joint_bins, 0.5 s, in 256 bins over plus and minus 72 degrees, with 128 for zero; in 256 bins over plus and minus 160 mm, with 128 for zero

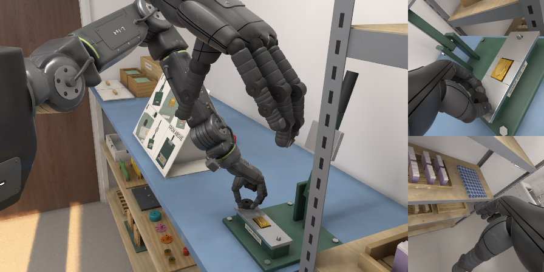R joints 147 4 -114 91 111 -69 79, 469 71 433, 0 0 -100, 100 0 0, 81, tips 13 -10 103, 18 89 104, 3 90 105, -11 90 102, -24 88 86. L joints 10 111 -62 118 12 -24 109, 336 517 65, 0 -1 -100, -90 -43 0, 18, tips 17 -22 104, 21 -49 104, 5 -56 105, -9 -36 47, -18 -35 43. Torso joints 809. Base. Camera 582 -207 532, -42 83 -36, 89 46 1

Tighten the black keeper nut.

128 128 128 128 128 128 128 255 128 128 128 128 128 128 128 128 128 128 128 128 128 128 128 128 128 128 128 127 129 127 9 126 128 127 128 127 128 128 130 127 128 128 128 128 128 128 128 128 128 128
